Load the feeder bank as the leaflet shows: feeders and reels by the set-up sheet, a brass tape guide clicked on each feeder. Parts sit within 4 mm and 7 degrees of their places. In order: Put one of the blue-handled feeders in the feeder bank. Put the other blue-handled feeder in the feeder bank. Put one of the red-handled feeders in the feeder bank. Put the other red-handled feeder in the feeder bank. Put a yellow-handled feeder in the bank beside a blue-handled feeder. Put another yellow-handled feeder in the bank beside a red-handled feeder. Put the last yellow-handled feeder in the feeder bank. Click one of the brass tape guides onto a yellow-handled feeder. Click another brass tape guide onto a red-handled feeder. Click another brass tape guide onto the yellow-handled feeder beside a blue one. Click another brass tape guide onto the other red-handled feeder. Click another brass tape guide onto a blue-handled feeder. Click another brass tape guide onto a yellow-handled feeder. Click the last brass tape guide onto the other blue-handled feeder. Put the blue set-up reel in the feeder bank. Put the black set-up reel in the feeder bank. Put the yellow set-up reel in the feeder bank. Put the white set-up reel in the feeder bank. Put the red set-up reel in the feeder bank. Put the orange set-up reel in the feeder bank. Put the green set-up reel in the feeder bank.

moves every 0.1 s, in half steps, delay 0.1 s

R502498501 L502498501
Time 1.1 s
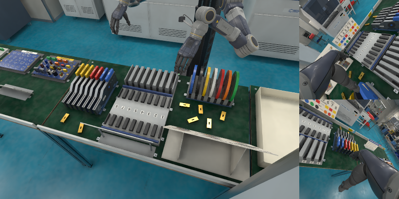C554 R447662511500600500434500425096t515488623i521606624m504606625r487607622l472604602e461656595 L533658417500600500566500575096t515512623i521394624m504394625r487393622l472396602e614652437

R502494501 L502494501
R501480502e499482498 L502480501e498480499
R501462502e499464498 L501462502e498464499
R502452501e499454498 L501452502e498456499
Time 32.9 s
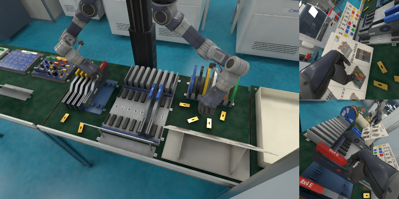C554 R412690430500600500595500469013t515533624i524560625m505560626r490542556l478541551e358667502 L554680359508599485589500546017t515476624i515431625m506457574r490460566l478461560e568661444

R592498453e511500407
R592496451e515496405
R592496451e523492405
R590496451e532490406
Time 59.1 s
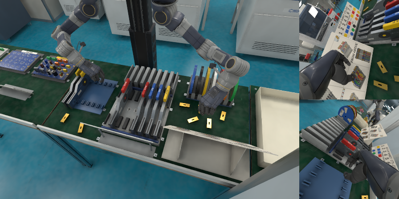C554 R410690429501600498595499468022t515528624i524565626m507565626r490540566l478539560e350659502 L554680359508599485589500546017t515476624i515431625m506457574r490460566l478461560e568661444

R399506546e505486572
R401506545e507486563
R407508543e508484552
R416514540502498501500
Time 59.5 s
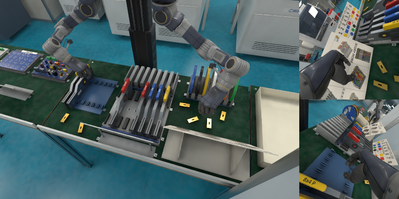C554 R388691439501600499595499468022t515528624i524565626m507565626r490540566l478539560e352656518 L554680359508599485589500546017t515476624i515431625m506457574r490460566l478461560e568661444

R440532529
R465550517
R486550509500500500500
R497542503
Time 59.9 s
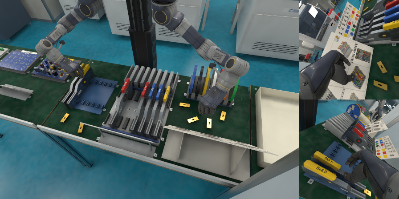C554 R375698445500600500595500469022t515528624i524565626m507565626r490540566l478539560e354656525 L554680359508599485589500546017t515476624i515431625m506457574r490460566l478461560e568661444

R500536500
R501530502
R501518502
hold
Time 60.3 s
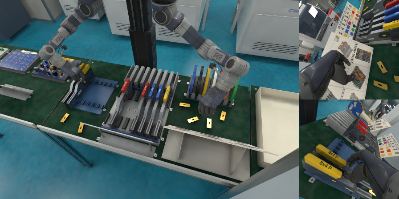C554 R375706446501600500595499469022t515528624i524565626m507565626r490540566l478539560e357659526 L554680359508599485589500546017t515476624i515431625m506457574r490460566l478461560e568661444

hold
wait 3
R500502500
Re496494499
Rt499498501
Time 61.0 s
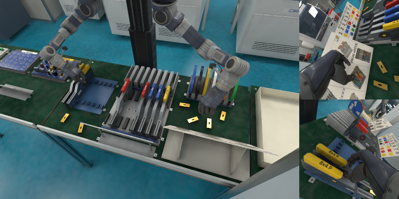C554 R375707445500600500595500469021t515529624i524565626m507565626r490540566l478539560e357660525 L554680359508599485589500546017t515476624i515431625m506457574r490460566l478461560e568661444

hold
Rt499498500
R499500502t500505500i500495500m500495500
R499504502t500506500i500494500m500494500
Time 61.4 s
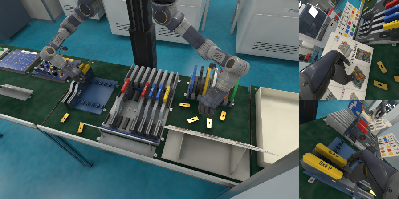C554 R375707445500600500595500469021t515529625i524565626m507565626r490540566l478539560e357659525 L554680359508599485589500546017t515476624i515431625m506457574r490460566l478461560e568661444

R499506502t500501500i500494500m500494500
Rt500505498i499498499m499498499
Rt501515495i498494498m499494497r500500498l501501498
Rt503524491i498491496m499491495r500500497
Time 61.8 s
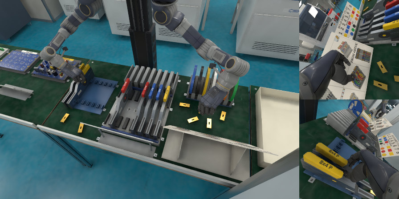C554 R375708445500600500595500469015t515531625i524560626m506561626r490540566l478539560e357659525 L554680359508599485589500546017t515476624i515431625m506457574r490460566l478461560e568661444

Rt503525491i498489496m500489495r500500497l501500497
Rr500500497l501500497
Rr500500497
Ri499489496r500500497l500500498
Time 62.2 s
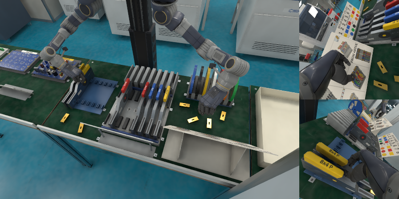C554 R374708445500600500595500469012t515533624i523560625m507560625r490540562l479539556e357659525 L554680359508599485589500546017t515476624i515431625m506457574r490460566l478461560e568661444

R501498502r500500497l500500498
R501482502
R501464502r500501497l500501498
R504436501
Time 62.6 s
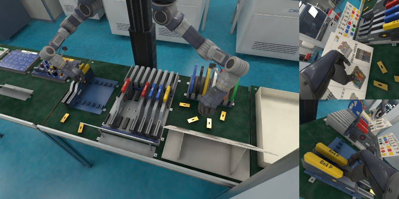C554 R374707445500600500595500469013t515533624i524560625m507561626r490540559l479540554e357659525 L554680359508599485589500546017t515476624i515431625m506457574r490460566l478461560e568661444

R510412499
R526412490m498488494r499501499l500501498e471472482
R547426477e471478467
R569444464e473488452
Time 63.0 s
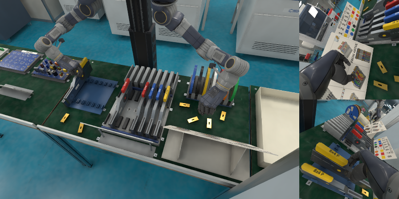C554 R378691444500600500595500469013t515533624i524560625m506561626r490541557l478541551e353654524 L554680359508599485589500546017t515476624i515431625m506457574r490460566l478461560e568661444

R581456458r500502499e477494438
R587464456e478494427
R589464456e481494418
R590464458e485490410
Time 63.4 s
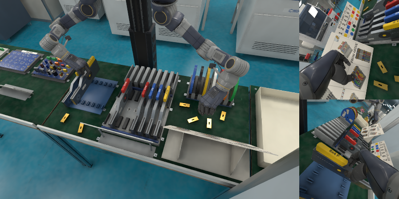C554 R395682434500600500595500469013t515533624i524560625m506560625r490543556l478541551e347652511 L554680359508599485589500546017t515476624i515431625m506457574r490460566l478461560e568661444

R587464456e490484405
R587464456e494480399
R587464456e502480397
R587464456e511476394
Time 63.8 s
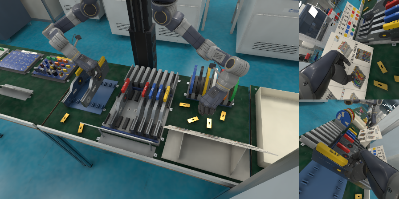C554 R415676424500600500595500469013t515533624i524560625m506560625r490543556l478541551e345649490 L554680359508599485589500546017t515476624i515431625m506457574r490460566l478461560e568661444

R585464455e518472396
R587466456e527470398
R587472456e538472400
R589478456e548476406
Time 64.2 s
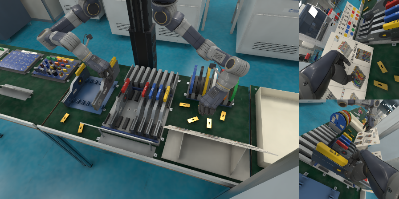C554 R434670414500600501595500469013t515533624i524560625m506560625r490543556l478541551e349643467 L554680359508599485589500546017t515476624i515431625m506457574r490460566l478461560e568661444

R586488455e552482417
R578508461e553492434
R561530469e545508457
R536556481e529524485
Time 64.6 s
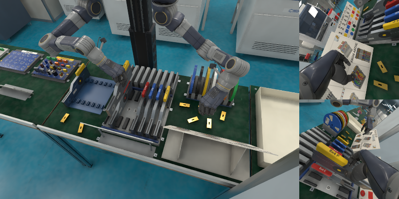C554 R452671404500600501595500469013t515533624i524560625m506560625r490543556l478541551e361640448 L555680359508599485589500546017t515476624i515431625m506457574r490460566l478461560e568661444

R514578491e514538506
R500588500e508546519
R497584503e505542522
R497566503e504532520
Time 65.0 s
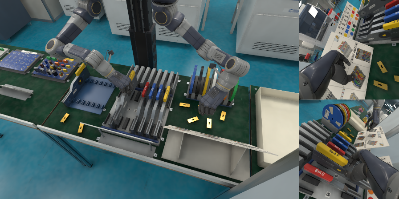C554 R456689402500600500595500469013t515533624i524560625m506560625r490543556l478541551e366647448 L554680359508599485589500546017t515476624i515431625m506457574r490460566l478461560e568661444

R499548502e504524513
R499524502e502512506
Re501504502
Rt501524491i498488496
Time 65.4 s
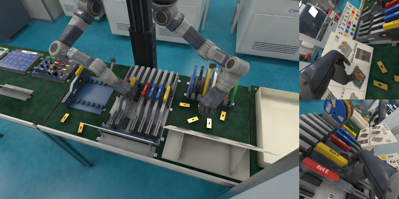C554 R456699402500600500595500469013t515533624i524560625m506560625r490543556l478541551e367653451 L555680359508599485589500546017t515476624i515431625m506457574r490460566l478461560e568661444

hold
hold
hold
hold
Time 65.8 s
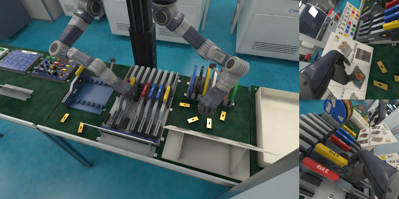C554 R456699402500600500595500469012t514533624i524560625m506560625r490543556l478541551e367653451 L554680359508599485589500546017t515476624i515431625m506457574r490460566l478461560e568661444

hold
R499492504
hold
hold
R499492502
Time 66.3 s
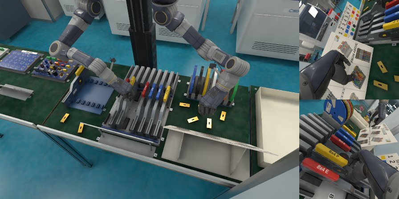C554 R456699402500600500595500469012t514533624i524560625m506560625r490543556l478541551e367653451 L555680359508599485589500546017t515476624i515431625m506457574r490460566l478461560e568661444

hold
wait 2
R497496503499502498500
R497498505498504499500
R497502505498504499500
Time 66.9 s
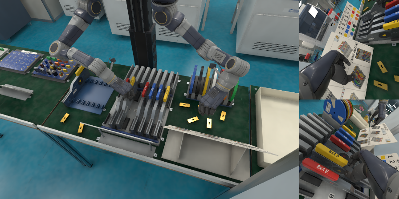C554 R456699402501600500595499468012t514533624i524560625m506560625r490543556l478541551e366653452 L555680359508599485589500546017t515476624i515431625m506457574r490460566l478461560e568661444

R499508504
R499516502
R499518502
R499516502
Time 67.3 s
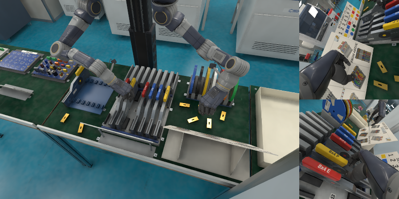C554 R456702402501600499594499467012t514533624i524560625m506560625r490543556l478541551e366655453 L554680359508599485589500546017t515476624i515431625m506457574r490460566l478461560e568661444

R499506504t503524491i497488495m500488494
hold
hold
hold
